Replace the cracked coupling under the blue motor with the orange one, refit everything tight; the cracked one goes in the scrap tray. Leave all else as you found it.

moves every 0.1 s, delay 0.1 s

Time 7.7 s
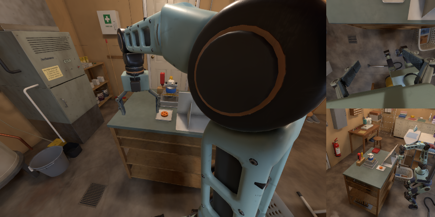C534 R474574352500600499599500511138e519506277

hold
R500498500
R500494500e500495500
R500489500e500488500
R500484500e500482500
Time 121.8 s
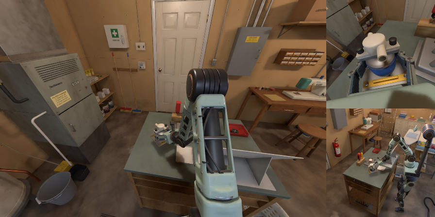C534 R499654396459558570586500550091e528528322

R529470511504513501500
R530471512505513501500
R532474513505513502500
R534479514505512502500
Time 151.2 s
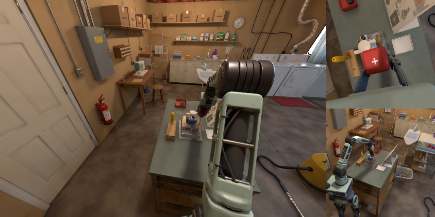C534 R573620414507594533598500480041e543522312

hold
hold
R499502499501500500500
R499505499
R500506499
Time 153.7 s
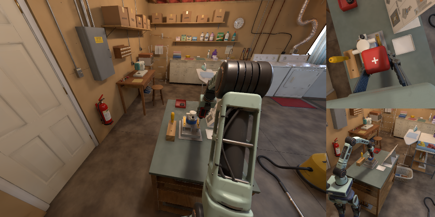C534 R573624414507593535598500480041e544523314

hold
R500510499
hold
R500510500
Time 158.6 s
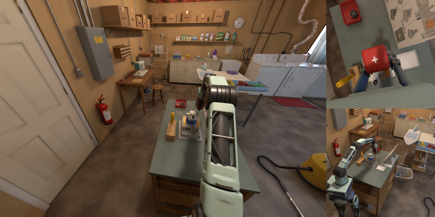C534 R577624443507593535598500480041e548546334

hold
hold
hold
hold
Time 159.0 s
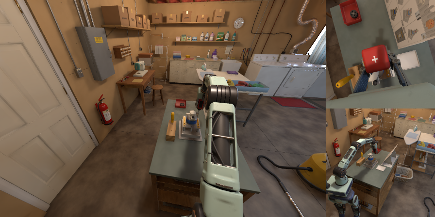C534 R577624443507593535598500480041e548546335

hold
R500508500
R500510500
hold
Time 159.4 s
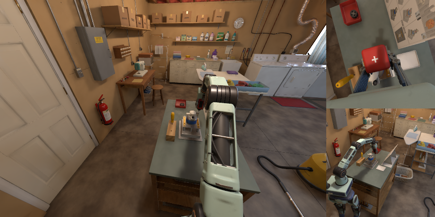C534 R577624443507593536598500480041e548546335

hold
hold
hold
hold
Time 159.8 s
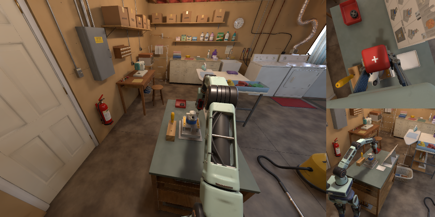C534 R577624443507593536598500480041e548546335

R500510500
hold
hold
R500510500
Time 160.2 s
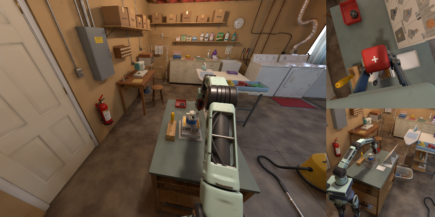C534 R577624443507593536598500480041e548546335

hold
hold
R500510500
hold
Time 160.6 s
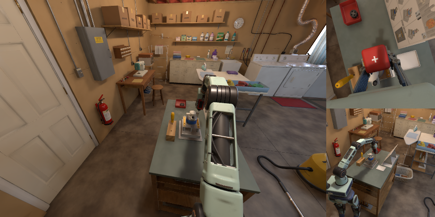C534 R577624443507593536598500480041e548546335

R500510500
hold
R500510500
hold
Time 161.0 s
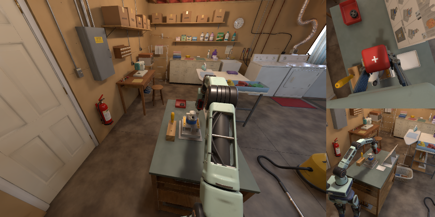C534 R577625443507593536598500480041e548546335

R500510500
hold
hold
hold
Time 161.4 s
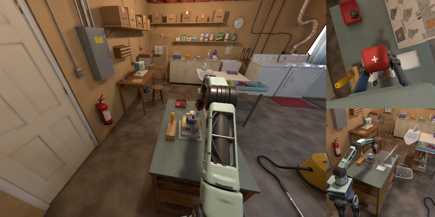C534 R577625443507593536598500480041e548546335

hold
hold
hold
hold
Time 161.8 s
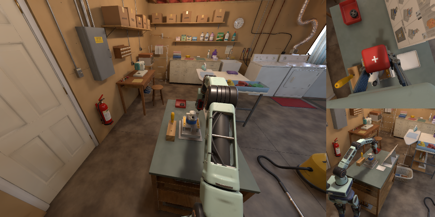C534 R577625443507593536598500481041e548546335

hold
hold
hold
hold
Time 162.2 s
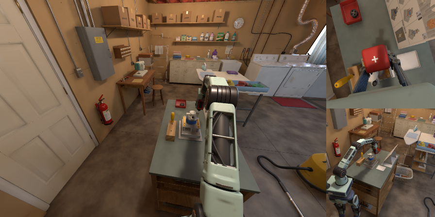C534 R577625443507593536598500482041e548546335

hold
hold
hold
R500505500
R500501500
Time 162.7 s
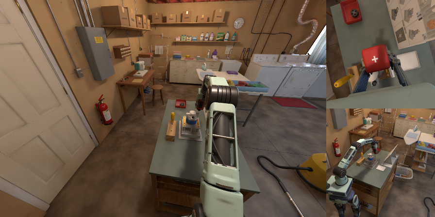C534 R577625443507593536598500482041e548546335

R500497500499500501500
R500492500500499500500
R499483500500499500500
R495475502
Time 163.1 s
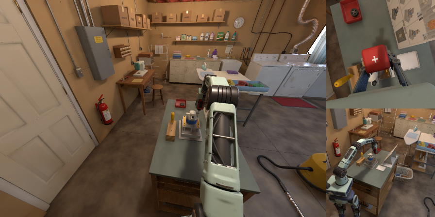C534 R577625442506593535599500483041e548546334

R484483511500501500500
R472494521500502499500
R461499519500502499500
R456499511500502499500
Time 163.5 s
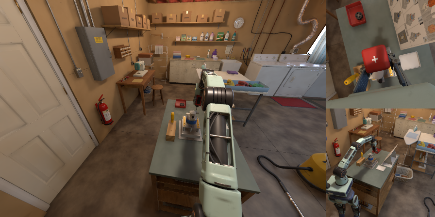C534 R571618447507593535598499482041e545550337

R457498499
R462501490
R474505489501500500500
R486508493
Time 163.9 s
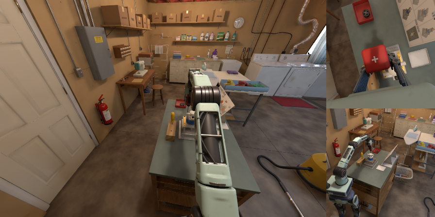C534 R553618448509593535598498480041e535547337

R495506498
R498501500
hold
R500499499
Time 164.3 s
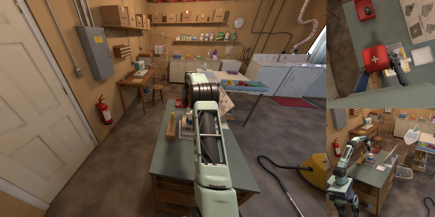C534 R549621447509593535598498480041e533544335

hold
R500502500
R500504500
R500506499
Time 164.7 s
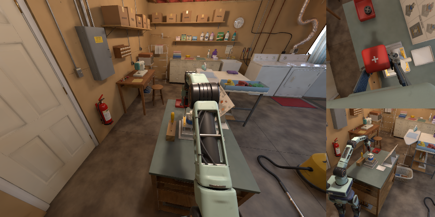C534 R549621447509593535598498480041e533544335

R500506499
R500507500
R500508499
R500509499
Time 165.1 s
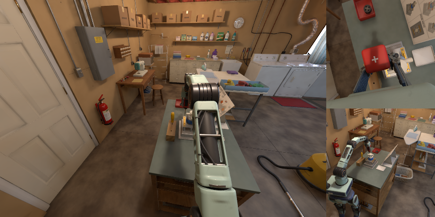C534 R549623447509593536598498480041e533545336

hold
hold
hold
R501509500
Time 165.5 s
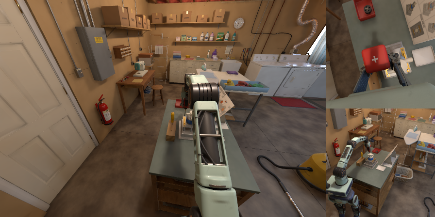C534 R549624447509593536598498480041e533544336

hold
hold
hold
R500509500
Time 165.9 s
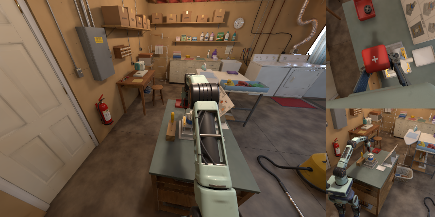C534 R549624447509593536598499480041e533544336

R500510500
hold
hold
hold
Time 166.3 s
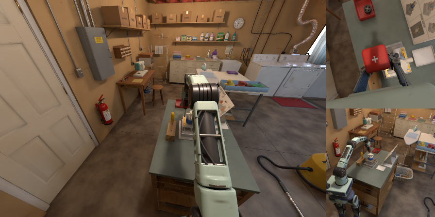C534 R549624447509593536598499480041e533545336

hold
hold
R501510500
hold
